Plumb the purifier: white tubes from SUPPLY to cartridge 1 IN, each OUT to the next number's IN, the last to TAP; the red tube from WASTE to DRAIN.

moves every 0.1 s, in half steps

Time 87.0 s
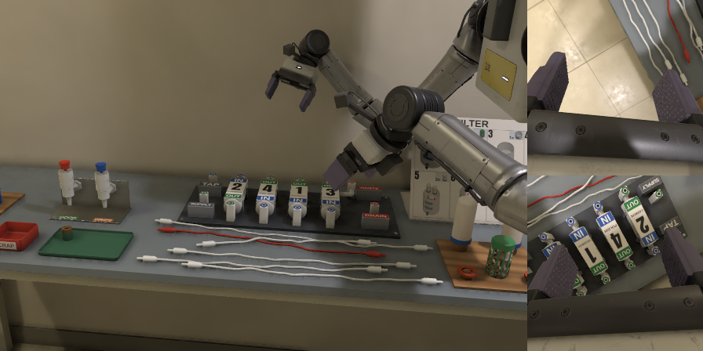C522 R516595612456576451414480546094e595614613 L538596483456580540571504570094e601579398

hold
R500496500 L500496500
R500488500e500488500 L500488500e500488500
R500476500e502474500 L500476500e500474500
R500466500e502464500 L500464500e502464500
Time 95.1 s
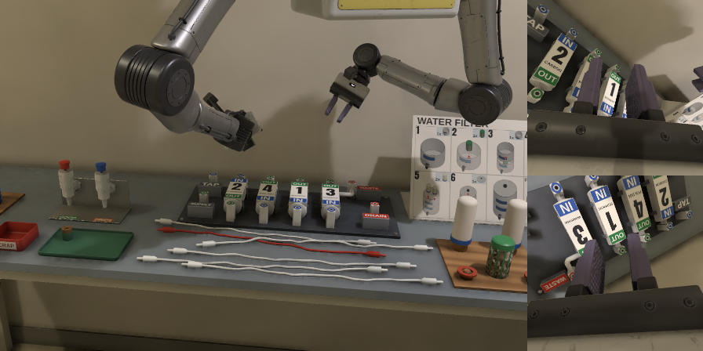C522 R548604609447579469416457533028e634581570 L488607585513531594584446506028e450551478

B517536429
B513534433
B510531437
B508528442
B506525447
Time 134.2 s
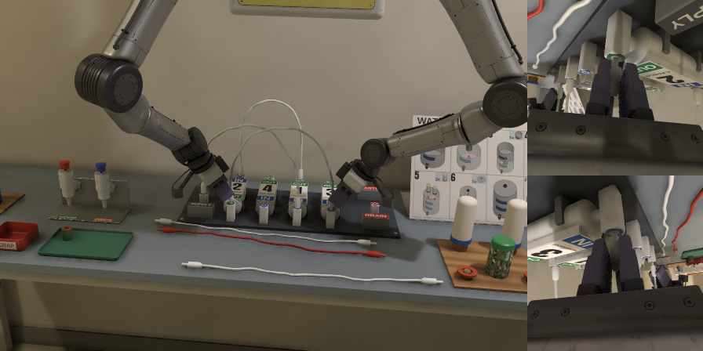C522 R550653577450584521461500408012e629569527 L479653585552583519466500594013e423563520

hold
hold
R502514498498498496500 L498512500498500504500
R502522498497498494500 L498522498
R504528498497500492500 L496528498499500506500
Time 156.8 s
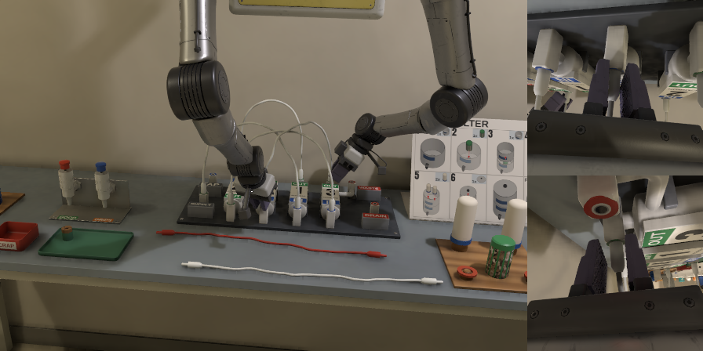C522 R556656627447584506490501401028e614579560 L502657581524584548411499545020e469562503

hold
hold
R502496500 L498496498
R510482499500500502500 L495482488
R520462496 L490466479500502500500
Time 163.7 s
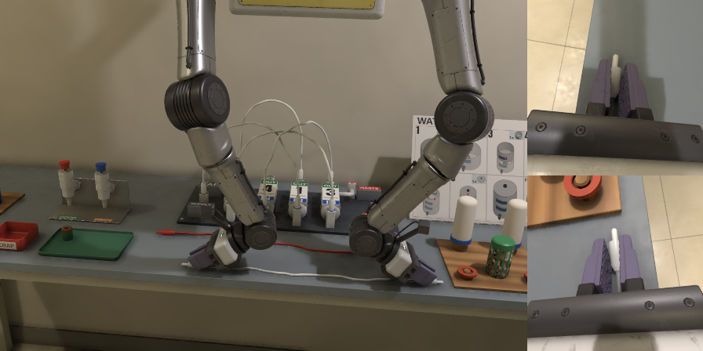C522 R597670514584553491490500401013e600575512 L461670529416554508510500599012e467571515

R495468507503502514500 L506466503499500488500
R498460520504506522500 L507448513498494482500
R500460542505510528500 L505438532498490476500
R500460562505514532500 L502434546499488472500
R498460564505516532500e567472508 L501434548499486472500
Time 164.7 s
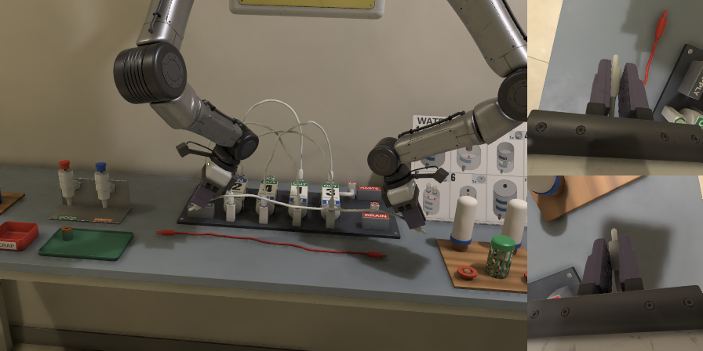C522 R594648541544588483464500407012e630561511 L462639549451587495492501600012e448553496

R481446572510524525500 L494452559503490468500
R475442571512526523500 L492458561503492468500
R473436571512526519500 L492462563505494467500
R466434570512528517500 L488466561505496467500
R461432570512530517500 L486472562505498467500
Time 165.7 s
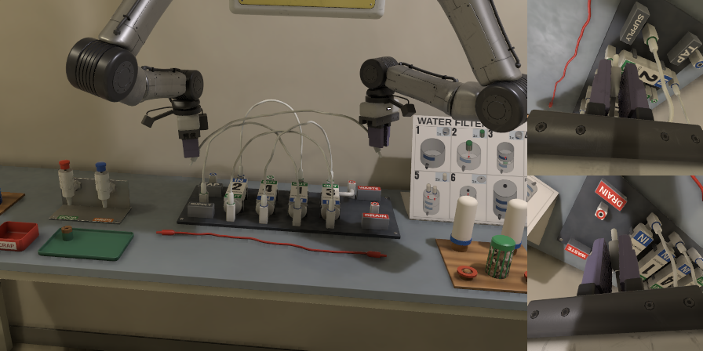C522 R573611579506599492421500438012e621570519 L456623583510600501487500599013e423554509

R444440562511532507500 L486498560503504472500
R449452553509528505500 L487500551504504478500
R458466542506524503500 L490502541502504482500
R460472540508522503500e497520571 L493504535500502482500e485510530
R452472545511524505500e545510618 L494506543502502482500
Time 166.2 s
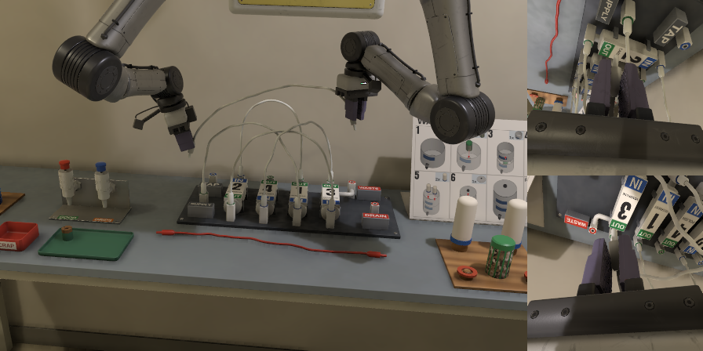C522 R559599592500600500408500461012e607580532 L452623596531595502490501599013e414557520

R445472555511528505500e544502640 L497510557502504480500
R433482559513532505500e503504618 L494512559502506480500
R427496557515532505500e461512574 L493514557502504480500
R429514553516530504500 L501518554500502482500
R431530555520530502500 L507522556501502486500
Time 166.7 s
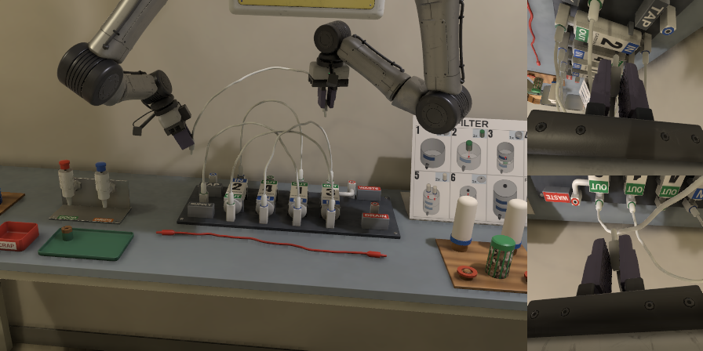C522 R541596607499599513401500488012e603582557 L451627611548588503494500600013e411562534

R431548553522528502500e427514497 L513522555501502490500
R432562549524526500500 L517522551501500492500
R438572542524524498500 L518524544499498494500
R444576542522522498500 L520524544500498496500
R447582537522518498500 L522524540502498498500
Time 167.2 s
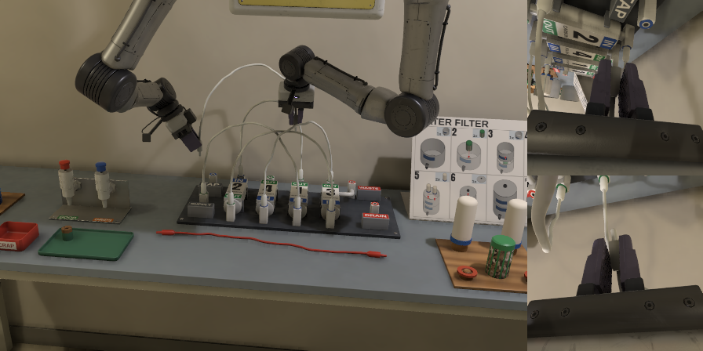C522 R523613621505594533401501514013e585585557 L455634625555584503494501600013e416570547

R451586533522516498500 L522524536502496500500e531524531
R454590526520514496500 L523526532500496500500
R456590526520514496500e449496517 L525528532500496500500
R462586524518512496500 L521528528500496502500
R470578519514508497500 L518530520
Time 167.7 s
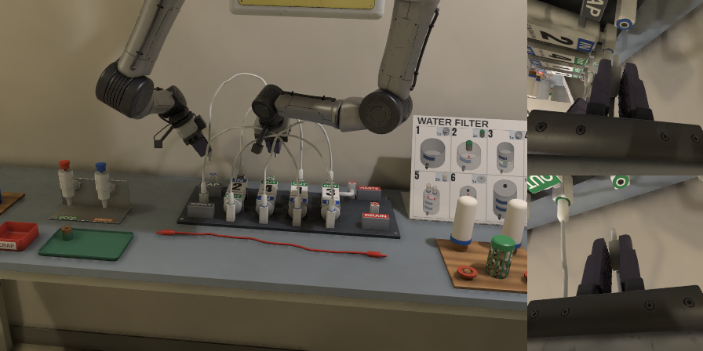C522 R511636629514586548404500528013e571584561 L461641635554584505490500600013e423575556

R483560510510504497500 L513530513500498502500
R494540501 L507528505
R500522496 L502518500
R500508498500500500500 L500508498
hold
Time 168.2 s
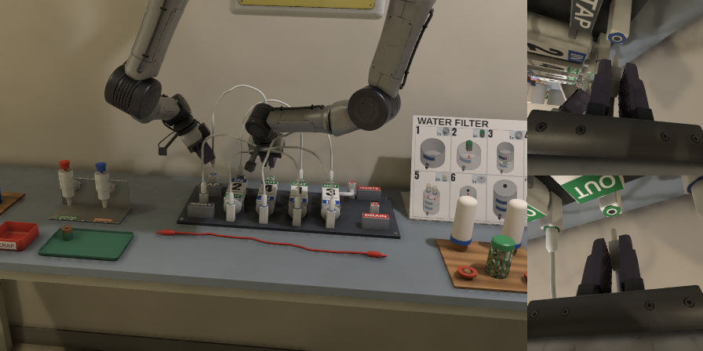C522 R508646630516584552405500530013e566583562 L463647636554584506489500599013e426577559

hold
hold
hold
R500514500 L498510498
R500526500500502498500 L500520498
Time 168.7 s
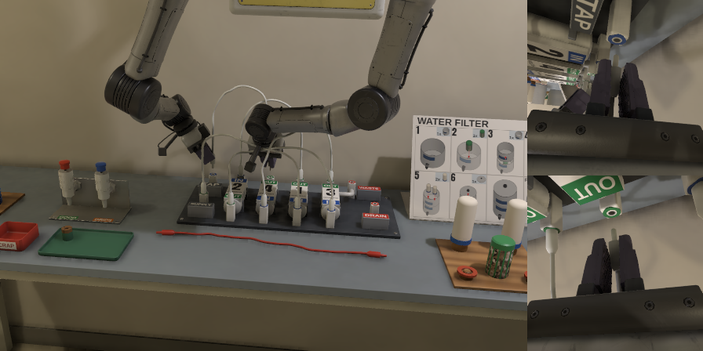C522 R508647630516584551405500530013e565583563 L463648636554584506489500599013e427577559

R500526502 L500524498
R500522500 L500522500
R500518498 L500518500
R500514498 L498514500500500502500
hold
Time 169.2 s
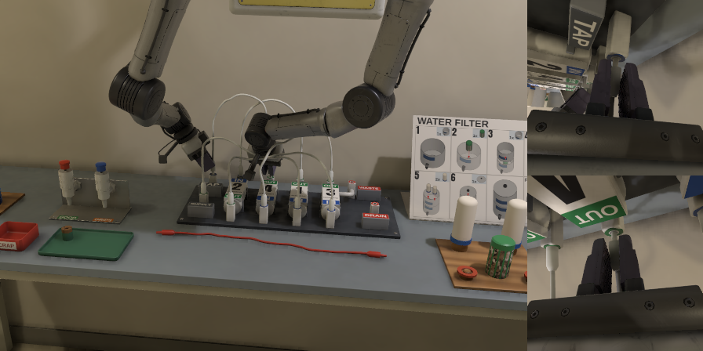C522 R508653630517584551405500531012e563583564 L463653636554584506489500599013e428578561

R500506498
hold
R502504498498500502500
hold
hold
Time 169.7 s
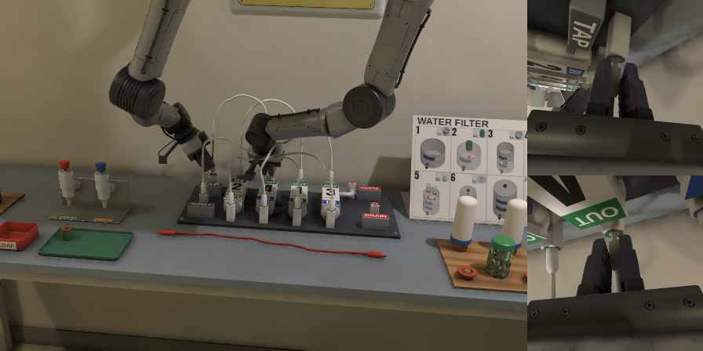C522 R508653630516584551405500531012e563583564 L463653636554584506490500599013e428578561

R500504498
R500508498 L496508500
R500518496498500500500 L496516498498500504500
R500524496496500500500 L494524499499500506500
R499528494492500503500 L492528499501500508500
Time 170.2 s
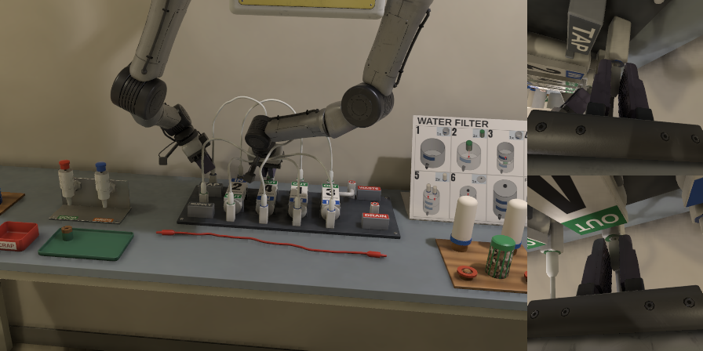C522 R508654630517584551405500531012e562582564 L463655636553584505490501599012e429578562

R499532492490500503500e498498516 L492532497501500510500
R499530490492498503500e500498520 L490530497499498512500
R499532490492498503500e499500514 L490530497499498512500
hold
hold
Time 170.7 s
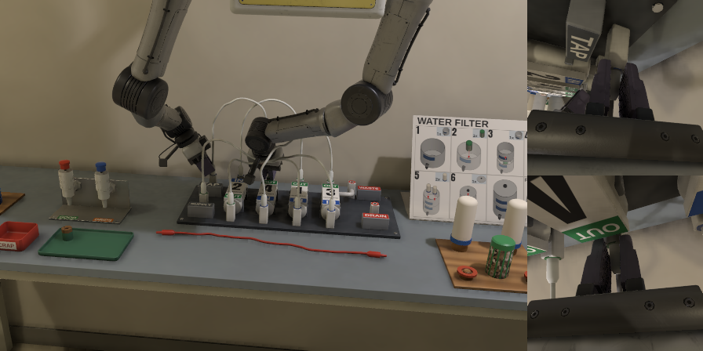C522 R508656630517585549405500531013e562582567 L463657636552585504490501600013e429578562

hold
R499526492492498503500
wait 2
R499518494496498500500 L494516499500498504500
R500512496500498500500 L496510498502498500500
R500506498504498500500 L498504498502498498500
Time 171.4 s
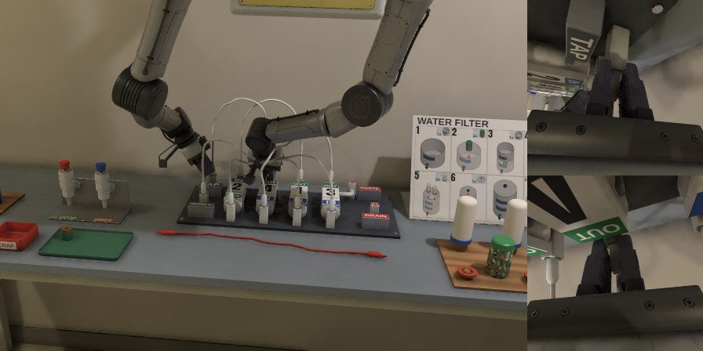C522 R508656630516585550405500531013e562582567 L463657636553585505490500600013e429579562

R500502500504500500500 L500500498500498498500
R500500500 L500498498500498498500
R500498500 L500496500
hold
hold
R500500500 L500500500500500500500
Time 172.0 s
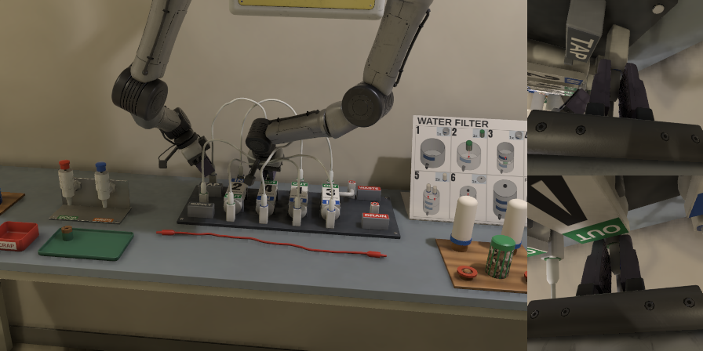C522 R508656630516585551405500531013e563582567 L463657636553585506489500599013e430579562

hold
hold
hold
R500500500500500500500
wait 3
R500500500500500500515 L500500500500500500515
hold
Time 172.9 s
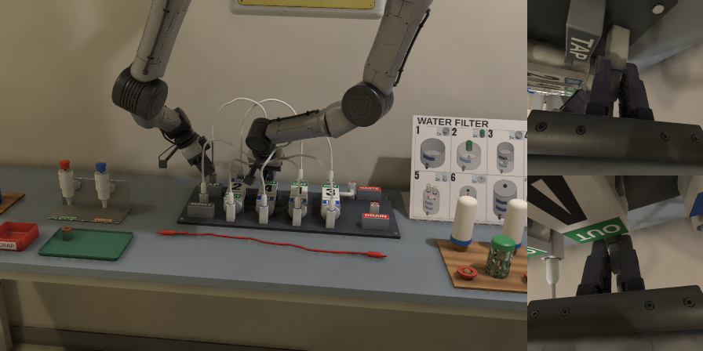C522 R508656630516585550405500531014e563582567 L463657636553585506489500599013e430579562

hold
hold
hold
hold
R500498496 L498496498
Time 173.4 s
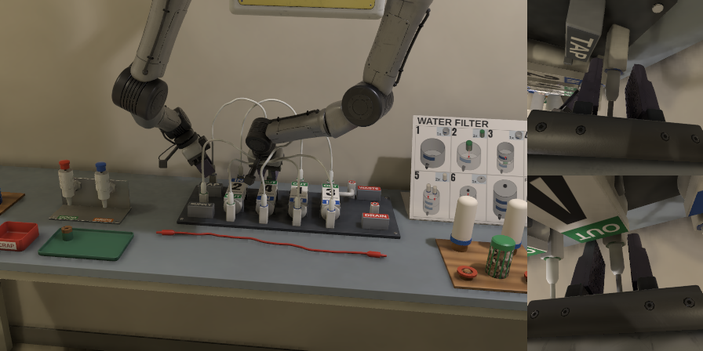C522 R508656630516585550405500531028e563582567 L463657636553585506489500599028e430579562

R497482488502500498500 L490482499500500498500
R494462480 L478464496
R495438470498498500500 L461446492498502502500
R503418468492498503500 L456436486499502506500
R527412485484496506500e550508481 L464444477499502510500
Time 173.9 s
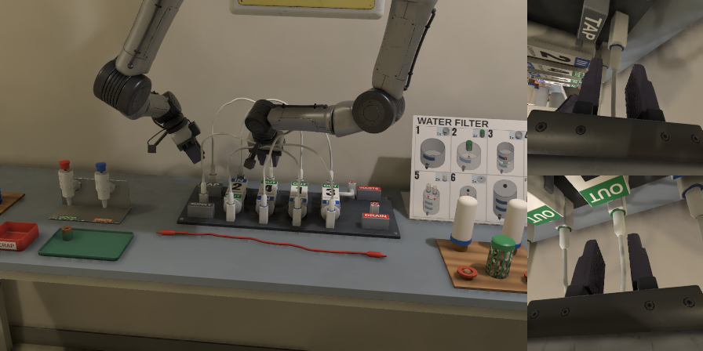C522 R508641624514587547404500530028e568584559 L455644634551586505490500599028e421574557

R549416507476492506500e559506504 L473460468500504516500
R568422522471488507500e562502516 L483474465498506520500
R573428523469486507500e560500522 L486480459498506524500
R578438519469484507500e561496526 L490484455498506526500
R584446514468482505500e563492528 L493488450498506526500
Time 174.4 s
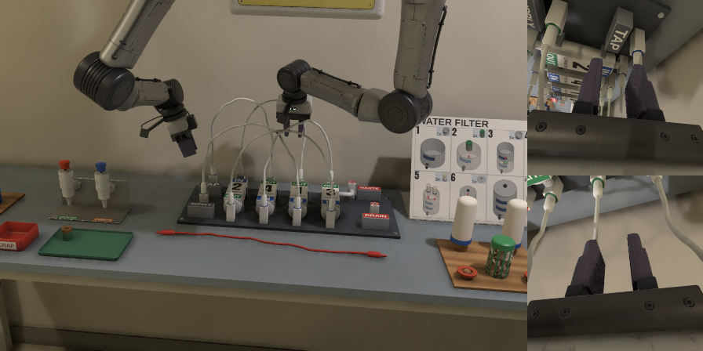C522 R527621628504597522401500517028e584584563 L450637623531595501495500600028e414569548

R589454508470478505500 L497492450498506526500
R590464495472474503500 L499492448499506528500
R590480479476472500500 L503494443501506528500e504494461
R585496466482470500500 L506496441501506528500e512496459
R582512450488466499500 L510498441498506526500
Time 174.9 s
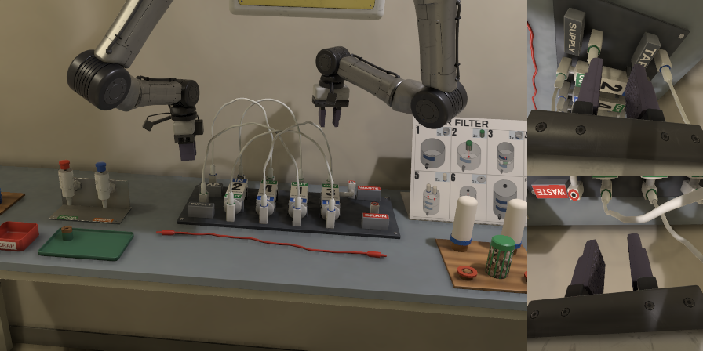C522 R551615624500600501400500490028e605581565 L451635607505600500501500600028e414566538

R574522439492464499500 L513498445500506526500
R567534427494464499500 L513500447500504526500
R561540422496464498500 L513502449500504524500
R552546419498464498500 L511504451500504522500
R544550417498464498500 L512506453500502522500
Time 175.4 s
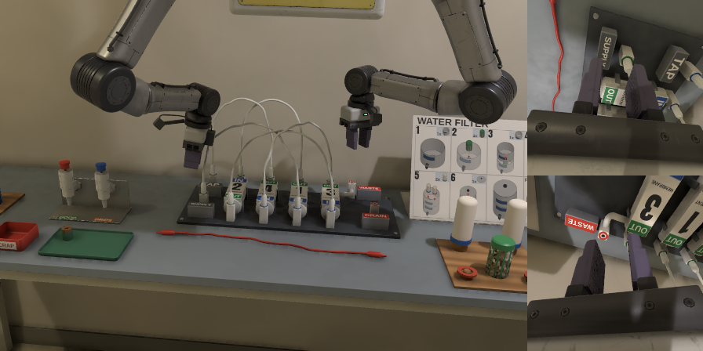C522 R568625603502600497410500457028e627574551 L455635593482598500505500600028e418565530

R538552414496464498500 L512506455502502522500
R534552412496464498500 L510508459502502522500
R528554411494464497500 L508510459502500522500e532504473
R522554412491466493500 L506514459500500524500
R514550416489468489500 L502516462500500524500
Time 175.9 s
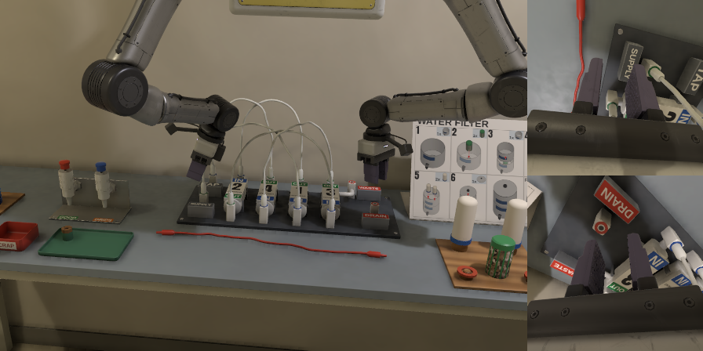C522 R577640579508599493430500429028e637566540 L457638582461592502505500600028e426566523

R507546423489468487500 L501516468502500524500
R499542430486470483500 L497518470502500524500
R494536434484474479500 L496520474502500522500
R489530445484476477500 L492520479500498522500
R485526451484478475500 L490520481500498522500
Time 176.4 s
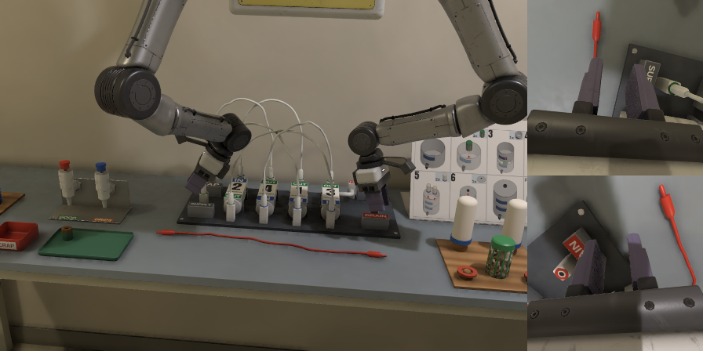C522 R576650561529594484451500413028e631570538 L456644574442581502504500600028e432568521

R486522457485480473500 L490520483502498522500
R482518462485482471500 L489520485502498520500
R479516466487482471500 L489522485500498520500
R477514470487484469500 L485522487500498520500
R479512472487486467500 L485522489500498518500
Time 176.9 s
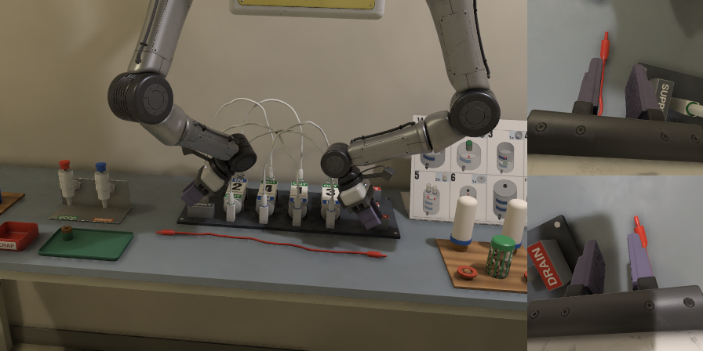C522 R571655551557580480466500406028e615578539 L453650570427569502503500600028e438571522

R477510474489486469500 L483524490500498518500
R476510476489486469500 L483526492502498518500
R476510478491488467500 L483526492502498518500
R478512484493490471500 L481528494500498516500
R485514487494492476500e429506477 L480528496499498512500
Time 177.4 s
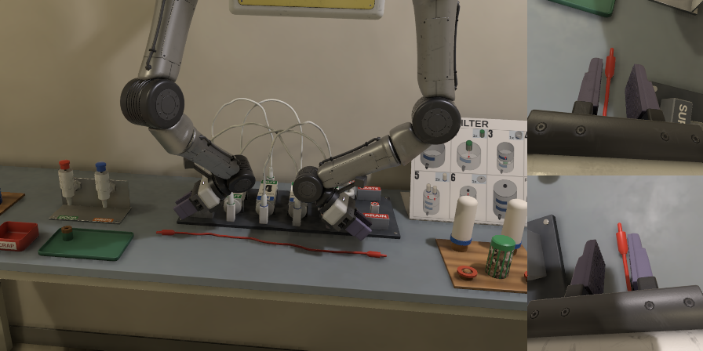C522 R565658545580558482478501403028e595584540 L448657568417556500501501600028e443574526

R499516490494496484500e451502469 L484524498501500506500
R507516489 L488520497500500502500
L494512501
hold
hold
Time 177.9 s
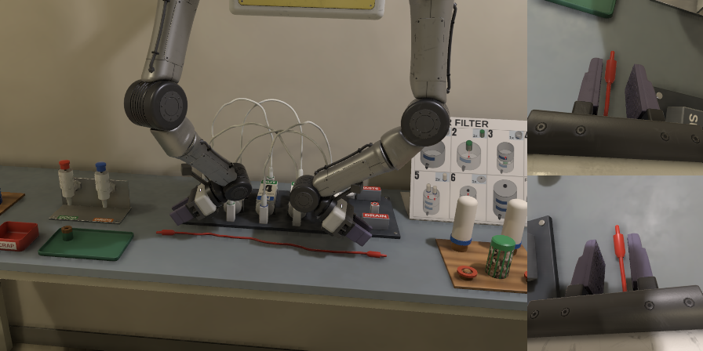C522 R566661544582554482479500402028e589584537 L445660568416554500501500600028e444576528

hold
hold
R502502500 L500502500
R506510497500498500500 L496510500500500502500
R512518497 L492520501
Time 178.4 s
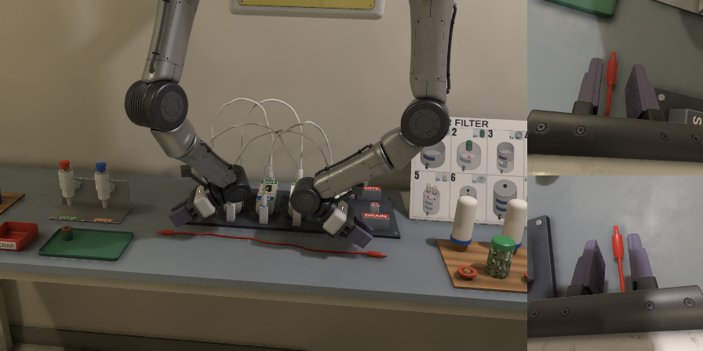C522 R567662544583554483479500402028e589584537 L445662568415553500501500600028e445576529

R518526498 L486528501
R520530498 L480532500
R518528496 L480528500
R514524497 L486524499
R510516497 L492516501
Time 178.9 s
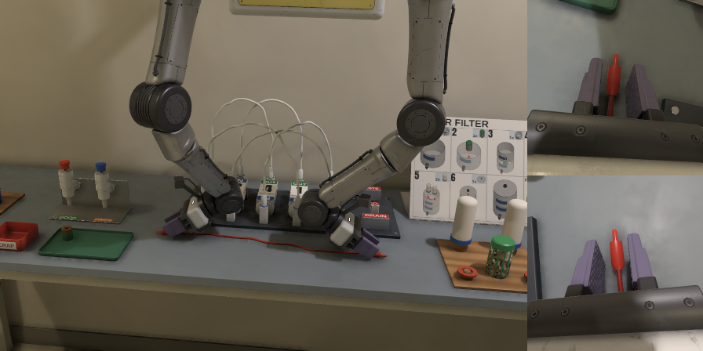C522 R571670543583554483480500402028e587584538 L440669568415553500501500600028e446578533

R506508499 L496508502
R502504500 L498504500
hold
hold
R500502500500500500472 L500500500500500500472
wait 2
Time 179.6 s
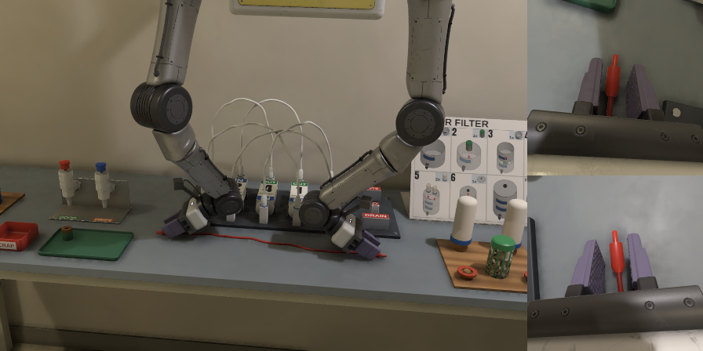C522 R572670543583553483479500402027e586585538 L440670568415553500501500600026e446578534

hold
hold
R500502500
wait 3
L500500498
hold
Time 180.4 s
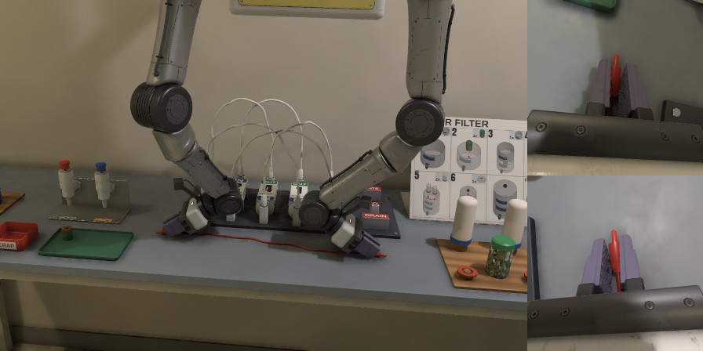C522 R572670543583553483479500402013e586585538 L440670568415553500501500600013e446578534

L500500498
hold
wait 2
R496486500503500506500 L502484500499500494500
R492468501503500512500 L504464504501500486500
R488452499504502518500 L500440516500502478500
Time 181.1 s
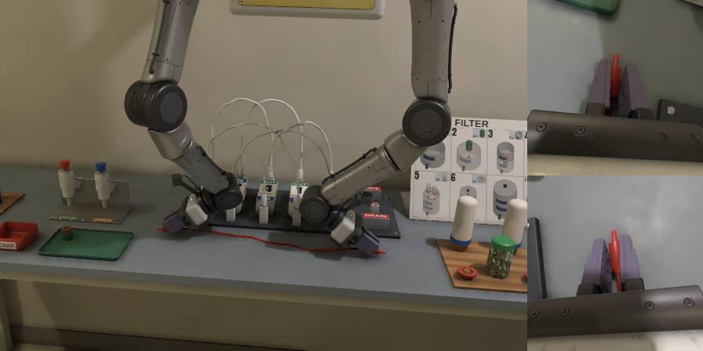C522 R571667543580557483479500402013e591584536 L440666568418558500500500600013e443576530

R482448502506504524500 L497422534499506470500
R480450506506506526500 L495412549499508466500
R480454504507508527500 L497412555499508466500
R482458502507510527500 L504416558499506466500
R486462501509510527500 L510416559497504466500
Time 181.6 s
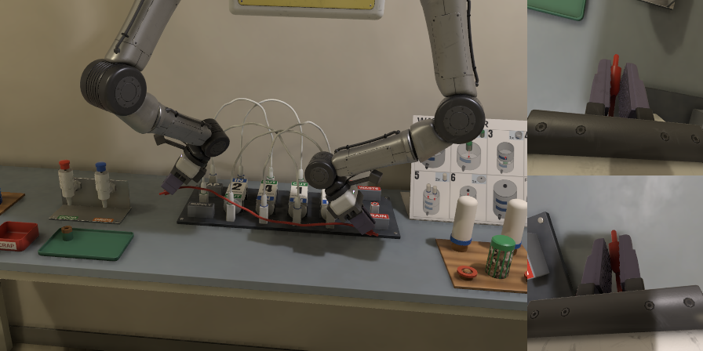C522 R566653544562576482473500404013e606580530 L440643580440580504507500600013e423565524

R486466501511512529500 L518418561497502468500
R488468499511514529500 L528418560497500468500
R492472499511514529500 L538422559497496470500
R492474499513514529500 L546426560499494472500
R496478498513516529500 L558430557500490474500
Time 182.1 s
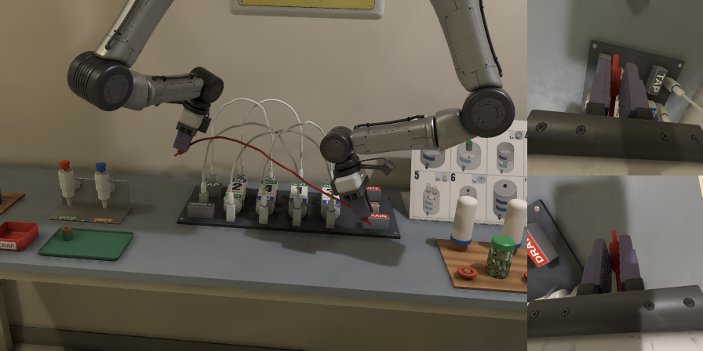C522 R562645544537592485461501408013e617574524 L449621596466594502505500600013e418565530

R500482496513518529500 L565436552498488478500
R504486498515518529500 L575442549498486480500
R504490498517516527500e547466485 L577448545500484482500
R504492498514514523500 L570460536501484486500
R504496498512512517500 L561470530501486490500e526524558
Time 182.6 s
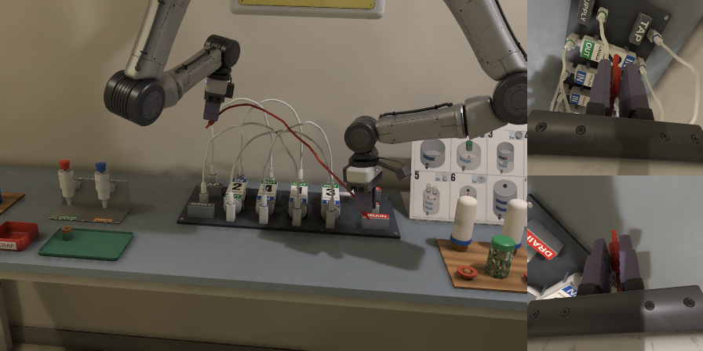C522 R563641543510599494447500415013e629565519 L468606609484599499492500600013e433577542

R504496500509512515500 L557474527501488492500e452502605
R504496500512514517500 L561472528501484490500e422484650
R506498501516516521500 L577470531501478488500e451482661
R514498501518518520500 L593472531501476488500e500488647
R518498502518520520500 L599474531501476488500e536496621
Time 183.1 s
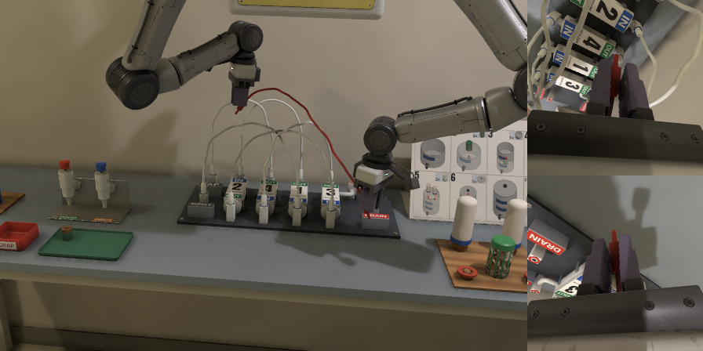C522 R565640543493600507435501424013e637558515 L488598617493600499475499597013e424575578

R515500505518520520500 L601478530501474488500e557502595
R515502505520520518500 L603484528503472490500e573508573
R517502508520522516500 L605488526505472489500e578506563
R517500510520522516500 L607492524505472489500e573498565
R518502516519524514500 L605498522505472489500e567488566
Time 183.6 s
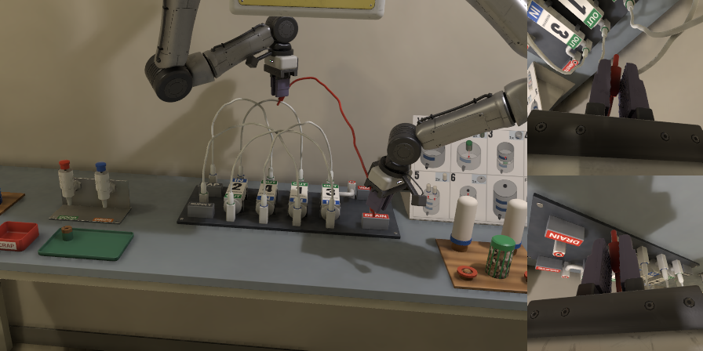C522 R569641545479594527421500439013e641550508 L516593625502600502451500587013e443576600

R520502520519524512500 L604504520507472487500e571492547
R519502526519526510500 L606514516509472487500e580506514
R519502532517528508500 L605526510509470487500e583514490
R520502540515528507500 L599538507513470485500
R519502552515530505500 L593552503515472485500
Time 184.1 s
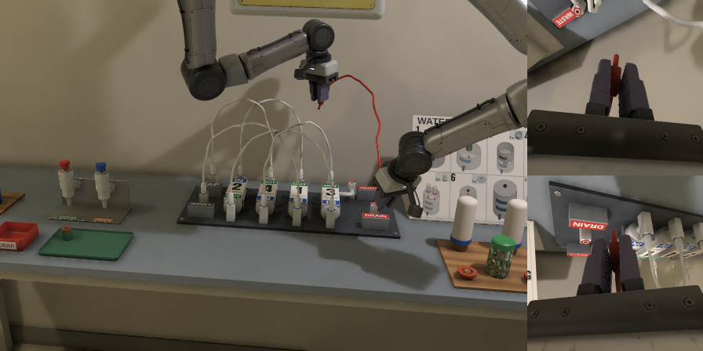C522 R575641554480586547408500461013e636548499 L545599630512599512429500571013e464577604

R516502561510530503500 L582566496518474482500
R514502565506530501500 L571576489520474482500e542520438
R513502571504530500500 L559586484521478484500
R511504571500528500500 L548592481521482486500
R509504571498524500500e485538534 L534598481521484486500
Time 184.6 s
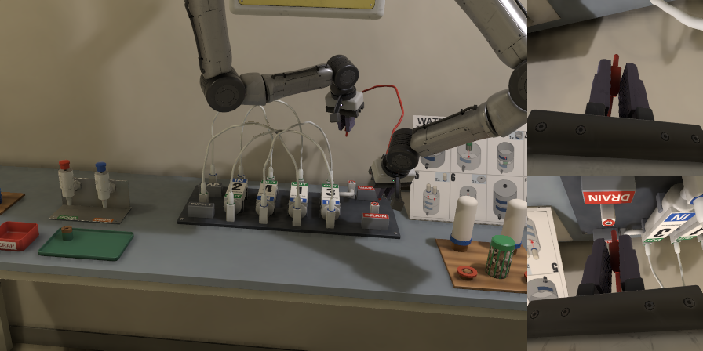C522 R578642572494583556401500488013e628555500 L564620628520592533415500553013e476581590

R506504568496522500500e488536537 L526600479521486486500
R503508554496518500500e485532534 L516596478517490490500
R502512540496512498500 L508588481513496493500
R502516524498506498500 L501570490508498495500
R501520510 L497544494
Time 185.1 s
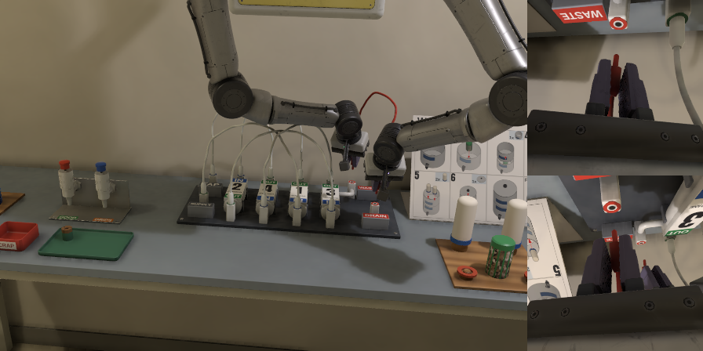C522 R579645585502585553400501503013e624563508 L569643624525585547411501546013e481582581

R500516500 L498524498
R500506500
hold
hold
hold
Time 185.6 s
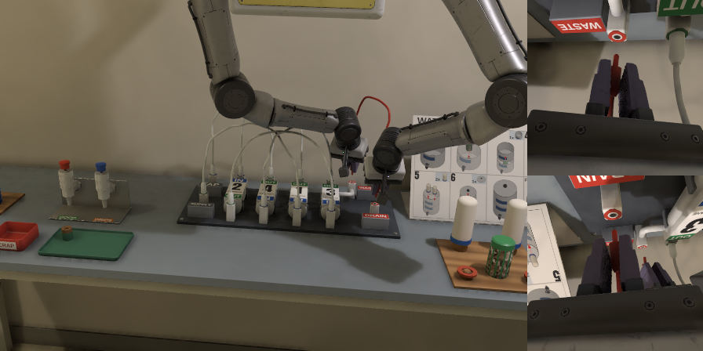C522 R579647585502584553400501503013e623564508 L569646623525585547411501546013e482582581

hold
hold
hold
R500510500500502502500 L502514500
R500520500 L502528500502500502500
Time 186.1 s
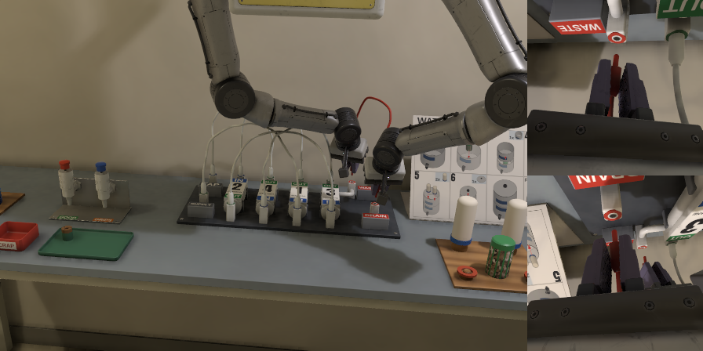C522 R579648585502584553400500503013e623564508 L569647623525585547411501546013e482582581

R498522502 L502526500
R498522500 L502520498500500500500
R500518498498500500500 L500518500
R500514498 L498514498498500500500
R500508498 L498508498
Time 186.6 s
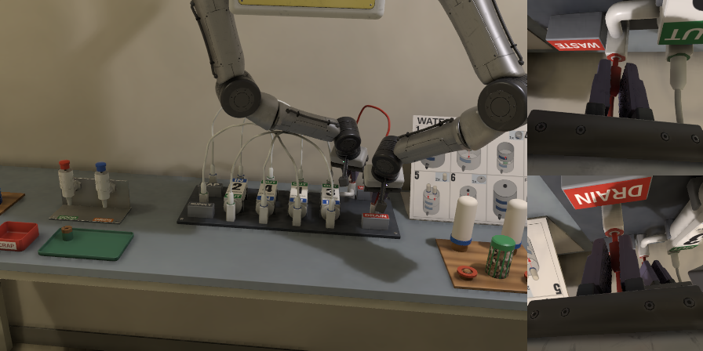C522 R579653585502585553400500504013e620566509 L569653623524585548411500546013e485582581

L498506498
hold
hold
Le499498514
Le498496524
Le499496528
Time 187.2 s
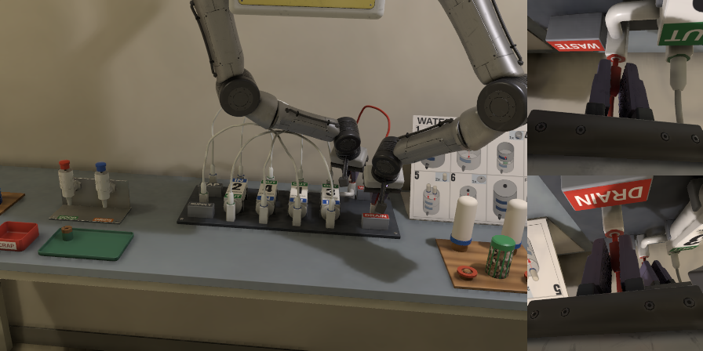C522 R579653585502585553400500504013e620566509 L569653623524585547411500546013e485581583

R500506498498500500500 L498506498e498496526
R500514496496500500500 L498514498498500502500e506496516
R500522496 L498524496496500502500e511496505
R499528494494500501500 L495528494494500503500
R499530492490500501500 L495532492490500503500
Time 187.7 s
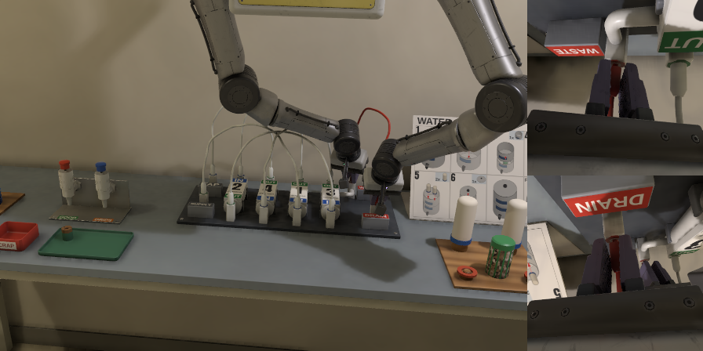C522 R579655586501585553400499504013e619567510 L569655623524585547411499546013e486580587

R499532490488500499500 L493536493490500505500
R499530490 L493532491492500505500
L493532491
hold
hold
